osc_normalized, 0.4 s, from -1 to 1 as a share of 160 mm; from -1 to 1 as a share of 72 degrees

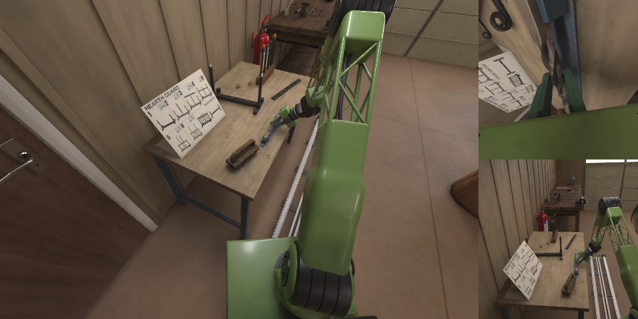R 831 -49 765, 18 70 -69, -36 -60 -71, 22. Base. Camera 15 190 1488, 62 -4 -78, -6 -100 0

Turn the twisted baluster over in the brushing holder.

[0.002, 0.000, -0.010, 0.000, 0.000, 0.000, 0.29, 0.000, 0.000, 0.000]
